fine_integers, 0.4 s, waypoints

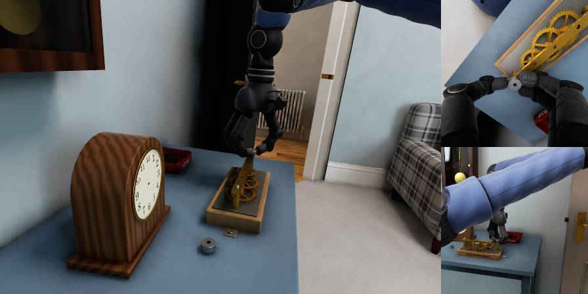R 615 -195 81, 1 0 -100, 61 80 0, 18, tips 0 -22 159, 15 18 160, -15 18 160. Base. Camera 443 401 299, 38 -87 -32, -91 -42 7
61451,-19482,8087,10013,29710,-35,1789,0,-2245,15890,1517,1789,15958,-1517,1799,16033,0,0,0

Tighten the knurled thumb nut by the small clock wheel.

61611,-19536,8170,-1631,31314,-25,2396,0,-2440,15888,1517,2205,16063,-1517,2262,16032,-92,-4,1
